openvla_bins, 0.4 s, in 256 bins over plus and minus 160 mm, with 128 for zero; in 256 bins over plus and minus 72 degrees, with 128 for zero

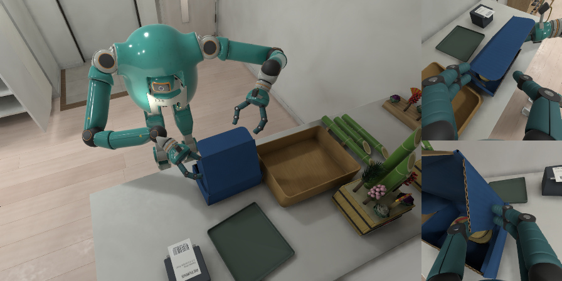R -39 127 914, 74 65 -15, -66 68 -32, 0, tips 0 -9 146, 12 8 146, -12 9 146. L 137 -59 921, -40 91 8, -83 -39 41, 75, tips 0 47 145, 12 -46 147, -12 -46 146. Base. Camera 897, 1 -65 -76

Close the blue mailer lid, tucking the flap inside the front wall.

128 128 128 128 128 128 0 128 128 128 128 128 128 128 129 129 107 134 94 133 153 135 153 128 128 128 128 128 128 128 128 128 128 128 128
